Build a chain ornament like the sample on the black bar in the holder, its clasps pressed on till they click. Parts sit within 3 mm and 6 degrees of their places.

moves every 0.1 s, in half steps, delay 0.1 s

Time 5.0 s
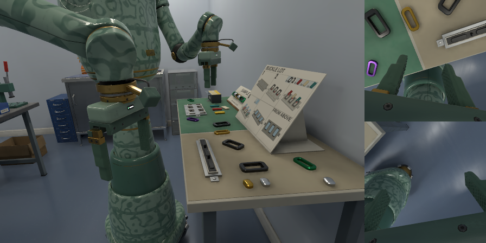C518 R464552343500600501457500410110e400464353 L522535457501600500449501414052e494503517

L494522607500516502500
L494522607500516502500
L494522607502514502500
L496520605502514500500e469492600
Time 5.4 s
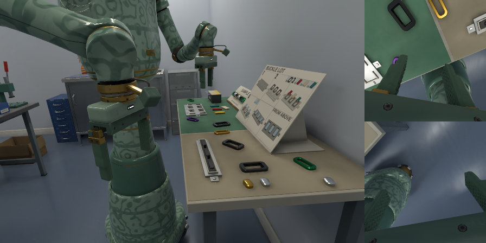C518 R464552343500600501457500410110e400464353 L520540480501600500439500421052e493504541

L494520605500516500500e465486599
L494520607500516502500e465476603
L494518607500514502500e467466600
L494518605502514500500
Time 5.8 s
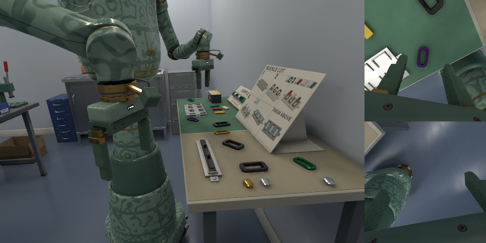C518 R464551343500600501457500410110e400464353 L519544503500600500431500428052e486501563

L492518608502516500500
L492518606500516500500
L490518608500516500500e459436583
L490520608500514500500
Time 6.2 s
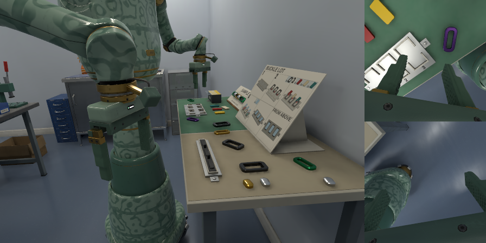C518 R464551343500600501457500410110e400464353 L517548529500600500422500438052e476486588

L490520604500514500500
L490522604500516500500
L490524604502516500500e461442543
L490524604502514500500e457450533
